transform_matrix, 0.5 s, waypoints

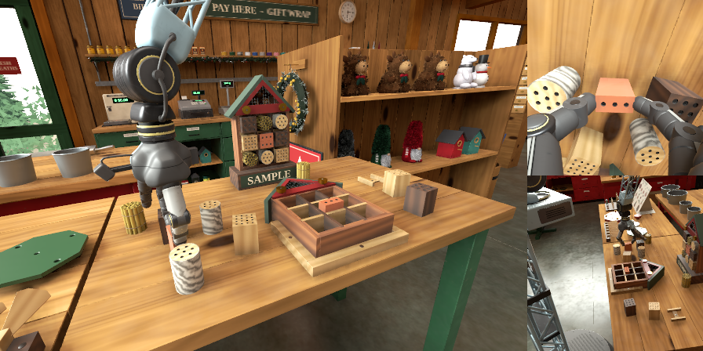R 670 148 78, 3 -1 -100, 93 -37 3, 45, tips 0 -36 176, 30 122 159, 0 33 178, -30 120 161. Base. Camera 272 388 325, 55 -77 -33, -82 -57 -5
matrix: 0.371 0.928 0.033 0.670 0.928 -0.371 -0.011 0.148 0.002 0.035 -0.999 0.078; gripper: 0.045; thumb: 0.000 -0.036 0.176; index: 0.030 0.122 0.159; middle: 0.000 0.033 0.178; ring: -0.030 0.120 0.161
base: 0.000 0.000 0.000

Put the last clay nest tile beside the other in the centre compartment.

matrix: 0.356 0.934 0.034 0.666 0.935 -0.356 -0.011 0.144 0.002 0.035 -0.999 0.157; gripper: 0.029; thumb: 0.000 -0.011 0.168; index: 0.030 0.107 0.170; middle: 0.000 -0.002 0.164; ring: -0.030 0.106 0.171
